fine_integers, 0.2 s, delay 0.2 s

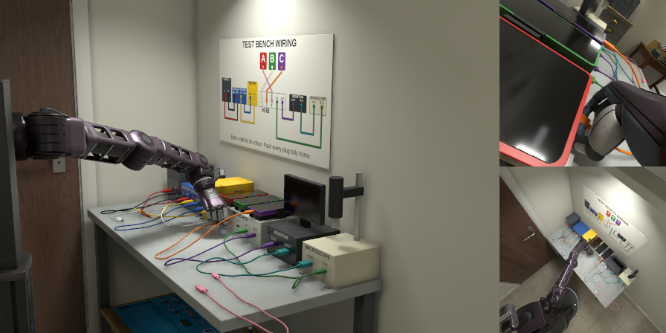R 367 -616 27, 2 -17 -98, -98 -20 2, 3, tips 16 28 89, 15 49 91, 6 38 52, -9 36 47, -19 36 43. Base. Camera -1244 -286 523, 95 -24 -19, -25 -97 0
36736,-61558,2744,23314,-19066,1876,340,1564,2767,8937,1522,4936,9114,552,3797,5206,-896,3605,4650,-1856,3555,4257,0,0,0

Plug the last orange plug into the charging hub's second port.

36676,-61908,2906,23295,-18998,1965,0,1750,4965,7538,2022,2879,7576,551,3807,5239,-866,3589,4653,-1824,3552,4260,3,-9,0
